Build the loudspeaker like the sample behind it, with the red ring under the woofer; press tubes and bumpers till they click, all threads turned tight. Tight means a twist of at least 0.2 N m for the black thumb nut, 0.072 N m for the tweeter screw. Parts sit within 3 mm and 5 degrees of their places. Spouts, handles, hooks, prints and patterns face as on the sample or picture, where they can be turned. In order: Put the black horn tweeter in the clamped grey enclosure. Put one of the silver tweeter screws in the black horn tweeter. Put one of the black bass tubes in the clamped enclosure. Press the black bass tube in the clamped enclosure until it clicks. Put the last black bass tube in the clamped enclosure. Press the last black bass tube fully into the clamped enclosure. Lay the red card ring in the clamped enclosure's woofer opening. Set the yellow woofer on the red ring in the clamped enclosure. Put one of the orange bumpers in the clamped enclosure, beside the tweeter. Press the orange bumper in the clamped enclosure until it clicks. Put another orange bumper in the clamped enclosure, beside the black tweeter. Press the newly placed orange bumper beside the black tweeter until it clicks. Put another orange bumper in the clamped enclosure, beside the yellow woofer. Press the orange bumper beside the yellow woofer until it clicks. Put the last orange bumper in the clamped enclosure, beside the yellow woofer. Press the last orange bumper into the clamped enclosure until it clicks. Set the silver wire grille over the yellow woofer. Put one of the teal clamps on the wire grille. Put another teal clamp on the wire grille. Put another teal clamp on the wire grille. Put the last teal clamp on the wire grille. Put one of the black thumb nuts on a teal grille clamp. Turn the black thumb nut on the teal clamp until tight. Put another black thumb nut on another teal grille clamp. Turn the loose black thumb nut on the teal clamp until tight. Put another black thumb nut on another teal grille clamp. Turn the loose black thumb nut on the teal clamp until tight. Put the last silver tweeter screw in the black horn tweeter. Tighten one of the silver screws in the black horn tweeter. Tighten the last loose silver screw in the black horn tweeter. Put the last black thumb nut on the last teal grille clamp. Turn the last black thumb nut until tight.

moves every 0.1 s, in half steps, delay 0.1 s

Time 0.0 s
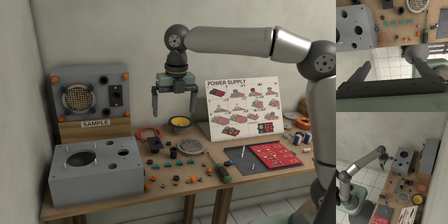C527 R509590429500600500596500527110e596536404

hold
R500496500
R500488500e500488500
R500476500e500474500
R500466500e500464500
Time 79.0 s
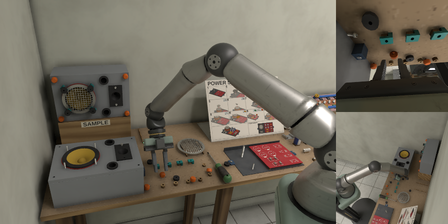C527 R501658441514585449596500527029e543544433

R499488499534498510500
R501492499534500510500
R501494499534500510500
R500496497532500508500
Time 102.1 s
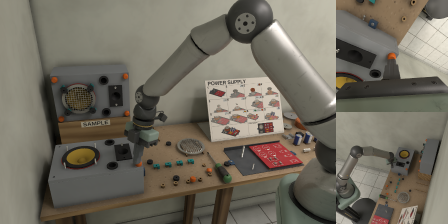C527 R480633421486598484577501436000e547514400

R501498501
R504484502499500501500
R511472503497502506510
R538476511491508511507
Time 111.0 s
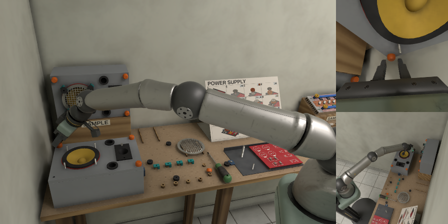C527 R403631445439579511483500401029e518565401

hold
R500500500
hold
R500500500500500500471
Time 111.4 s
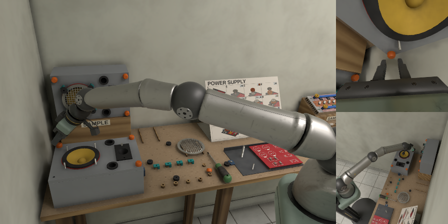C527 R403630445439579511483500401029e519565401

hold
R500500500
hold
R500504500
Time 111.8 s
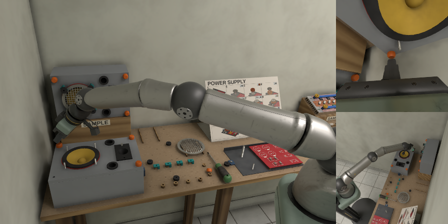C527 R403630445439579511483500401000e518565401

R500512500
R500522500
R501526499
R501538499
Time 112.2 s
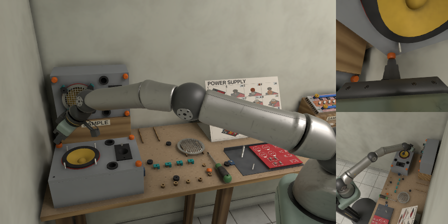C527 R403632445438578511483501401000e518566401

R501550499
R501560499
R503568500
R503570500
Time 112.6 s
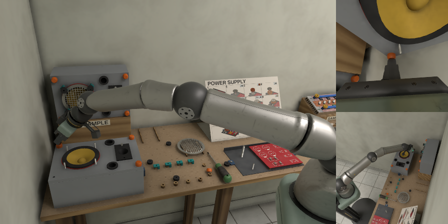C527 R403632445436576512483501401000e518565401

R503572500
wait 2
R503576497
R503578497
R503580497
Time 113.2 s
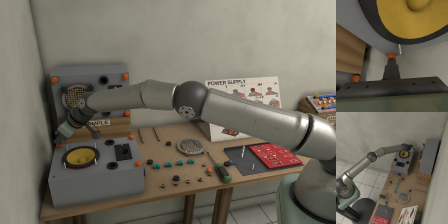C527 R403632445436575512483501401000e519565401

hold
hold
R501538499
R500502500
R500482500
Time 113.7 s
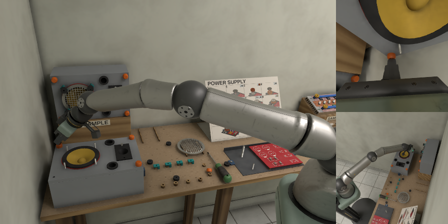C527 R403632445438578511483500401000e519565401

R503466500502496496500
R506466500509486495500
R508478500517478492500
R511484500519474491500
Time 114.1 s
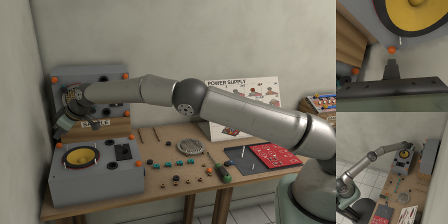C527 R404626445441580511493508401000e519562401

R516482499519472491500
R518482502520470489500
R520484501520470489500
R521486502520470489500
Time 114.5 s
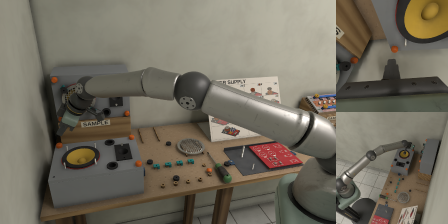C527 R408622445445583510516522404000e520557401

R525486501519470491500
R528488501519470491500
R530490502517470489500
R531490501517470489500
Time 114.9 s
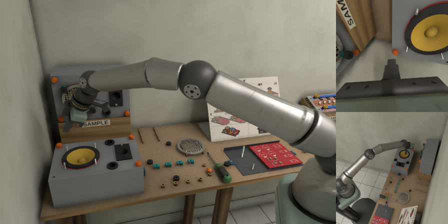C527 R413619445448585510537533413000e522551400

R534490501517468489500
R535492500517468489500
R537494504517470489500
R538494503516468491500
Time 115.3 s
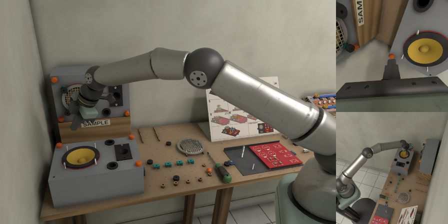C527 R422617446453588510562540433000e526541400

R541494503516468491510
R544498503515468489508
R544498500515468489504
R544498503515468489500
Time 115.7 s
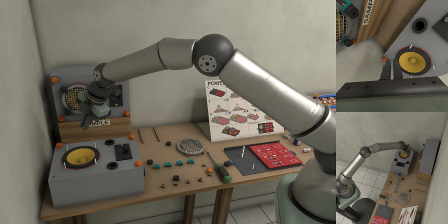C527 R431616446458590509579542456010e531533400

R545498502513468491503
R549500503513468491500
R549500503513468491504
R549502503515466489500
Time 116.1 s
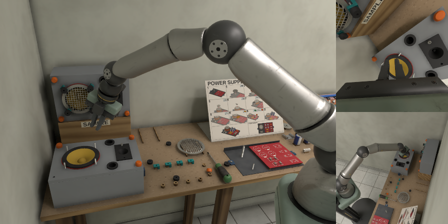C527 R442615447462592509590539482017e537525401

R551504505512466489504
R551504502512466489500
R554504502512466489504
R554504502510468490500
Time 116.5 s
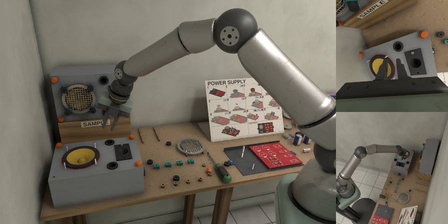C527 R454616447467594508594532511025e543519403

R554506505510468490503
R555508503510466490500
R554506502510466490500
R555506503510466490500
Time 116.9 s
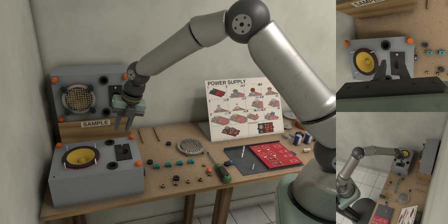C527 R466617448471595508590524537028e549514405

R555510503509466489500
R555510503507464490500
R555510503507464490500
R557510502507466490500
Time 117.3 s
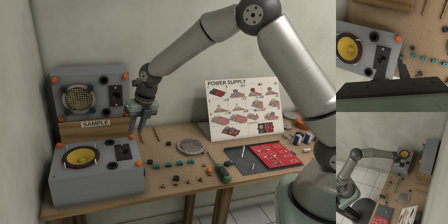C527 R478620449476597508577514562028e556510407

R557512502507466490500
R555512503507466490500
R555514503507466490500
R552514503506464492500
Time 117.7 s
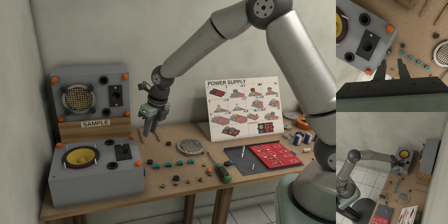C527 R491622449481598508558505581028e561507408

R552514503505464490500
R554514502505464490500
R554514502505464490500
R552516503505466490500
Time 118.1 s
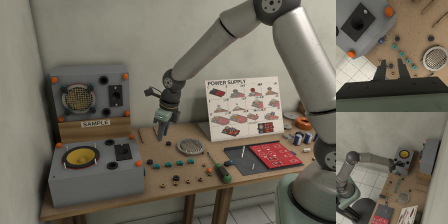C527 R501625449485599507537499593028e565505410

R549518503505466490500
R549516503505464490500
R549516503503464492500
R549518503502464490500
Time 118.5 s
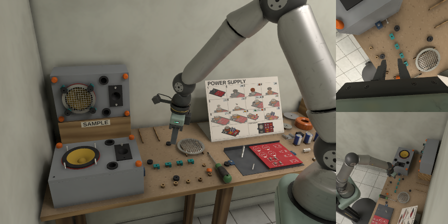C527 R514629450491599507506494600028e570504413

R547518503502464490500
R545518502502464493500
R545520502500466492500
R542520501502466490500
